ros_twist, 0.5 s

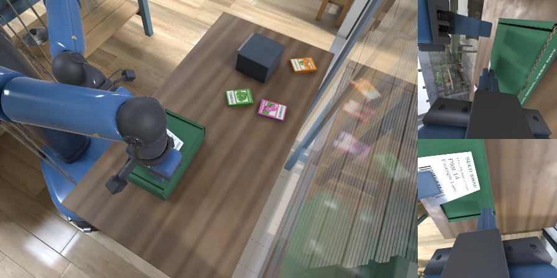R 579 -83 104, -1 0 -100, 100 1 -1, 0. L 511 -7 120, 86 0 -51, -51 -1 -86, 0. Base. Camera 764 -230 668, -21 43 -88, 88 48 3

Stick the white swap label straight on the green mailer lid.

right_twist: {linear: {x: -0.003, y: 0.006, z: 0.000}, angular: {x: 0.00, y: 0.00, z: 0.00}}
right_gripper: {position: 0.000}
left_twist: {linear: {x: -0.009, y: -0.004, z: -0.042}, angular: {x: 0.00, y: 0.00, z: 0.00}}
left_gripper: {position: 0.000}
cmd_vel: {linear: {x: 0.000, y: 0.000}, angular: {z: 0.000}}
